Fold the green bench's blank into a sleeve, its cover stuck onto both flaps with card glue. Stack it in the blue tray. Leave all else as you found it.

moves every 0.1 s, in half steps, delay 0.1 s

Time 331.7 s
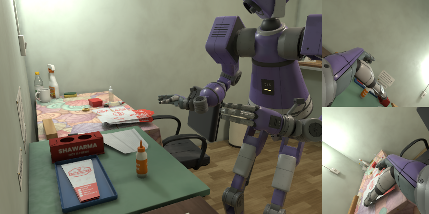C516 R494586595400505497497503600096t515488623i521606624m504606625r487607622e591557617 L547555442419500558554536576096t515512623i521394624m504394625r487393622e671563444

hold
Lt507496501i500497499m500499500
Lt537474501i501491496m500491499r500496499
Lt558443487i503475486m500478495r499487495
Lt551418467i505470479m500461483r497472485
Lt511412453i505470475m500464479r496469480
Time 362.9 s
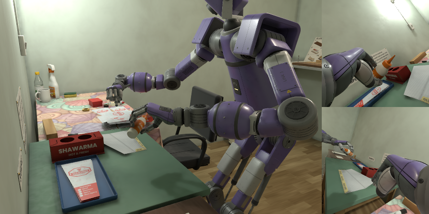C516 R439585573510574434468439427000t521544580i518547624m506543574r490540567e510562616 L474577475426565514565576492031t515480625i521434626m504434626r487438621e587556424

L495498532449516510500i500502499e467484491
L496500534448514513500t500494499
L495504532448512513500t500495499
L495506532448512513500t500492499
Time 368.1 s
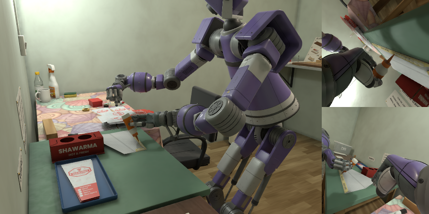C516 R439585573510574434468439427000t521544580i518547624m506543574r490540567e510562616 L462594523402499481519469407031t515480625i521434626m504435626r487438621e543561445

L486500533
L486500533
L486500533
L486498533e478500529
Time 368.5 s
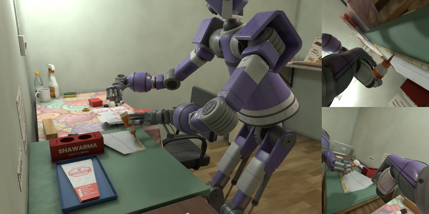C516 R439585573510574434468439427000t521544580i518547624m506543574r490540567e510562616 L459594530402499481519469407031t515480625i521434626m504435626r487438621e540563451

L486500533e478500529
L486500533e481502529
L486500533e485504532
L486498533e485502532
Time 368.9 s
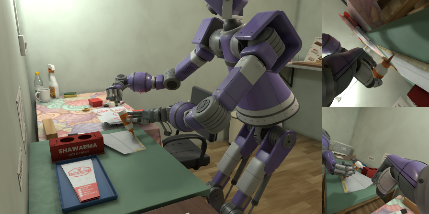C516 R439585573510574434468439427000t521544580i518547624m506543574r490540567e510562616 L456594537402499481518469407031t515480625i521434626m504435626r487438621e536564458

L486500533e485502532
L486500533e485502532
L486498533e488500532
L486498533e489500534
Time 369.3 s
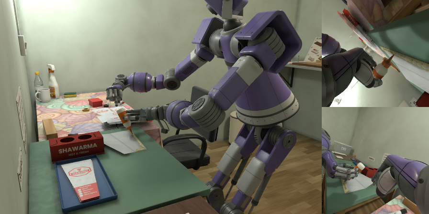C516 R439585573510574434468439427000t521544580i518547624m506543574r490540567e510562616 L454594543402499481519469407031t515480625i521434626m504435626r487438621e533564465

L486500533e489500534
L486502533e487500535
L486500533
L486498533
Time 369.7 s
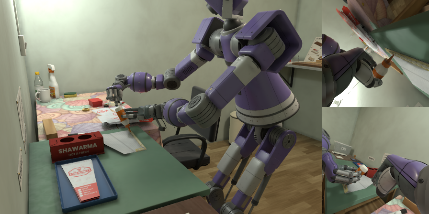C516 R439585573510574434468439427000t521544580i518547624m506543574r490540567e510562616 L450594551402499481518469407031t515480625i521434626m504435626r487438621e531564472

L488498532
L491492526
L495478513
L498476504
